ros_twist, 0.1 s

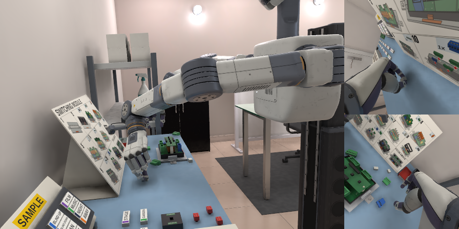R 516 -298 99, 0 0 -100, 97 25 0, 28, tips 15 17 124, 15 77 126, 6 43 74, -10 40 66, -21 39 59. L 579 97 25, -34 12 -93, -35 -94 1, 0, tips 15 -36 124, 16 -59 125, 7 -44 70, -10 -40 62, -21 -39 56. Base. Camera 560 860 351, -11 -98 -18, -99 12 -6

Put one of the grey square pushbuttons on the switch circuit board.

right_twist: {linear: {x: 0.000, y: 0.000, z: 0.000}, angular: {x: 0.00, y: 0.00, z: 0.00}}
right_gripper: {position: 0.028}
right_thumb: {thumb_x: 0.000, thumb_y: 0.000, thumb_z: 0.000}
right_index: {index_x: 0.000, index_y: 0.000, index_z: 0.000}
right_middle: {middle_x: 0.000, middle_y: 0.000, middle_z: 0.000}
right_ring: {ring_x: 0.000, ring_y: 0.000, ring_z: 0.000}
right_little: {little_x: 0.000, little_y: 0.000, little_z: 0.000}
left_twist: {linear: {x: -0.049, y: -0.082, z: 0.110}, angular: {x: -0.65, y: -0.37, z: -0.48}}
left_gripper: {position: 0.000}
left_thumb: {thumb_x: 0.000, thumb_y: 0.050, thumb_z: 0.020}
left_index: {index_x: 0.000, index_y: -0.050, index_z: 0.020}
left_middle: {middle_x: 0.000, middle_y: -0.001, middle_z: -0.015}
left_ring: {ring_x: 0.001, ring_y: 0.001, ring_z: -0.014}
left_little: {little_x: -0.009, little_y: -0.002, little_z: -0.005}
cmd_vel: {linear: {x: 0.000, y: 0.000}, angular: {z: 0.00}}
